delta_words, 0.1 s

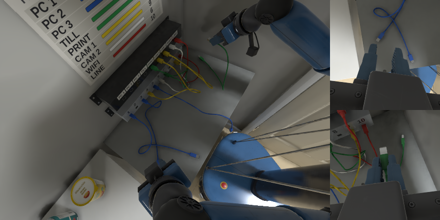R 142 426 490, -41 77 49, 74 -4 68, 13. L -74 422 28, -30 88 38, 79 0 61, 28. Base. Camera 1464, -11 90 43, 99 13 0

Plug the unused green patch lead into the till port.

R left 16 up 41 near 38 ccw 2 close 13 L right 0 B500500500
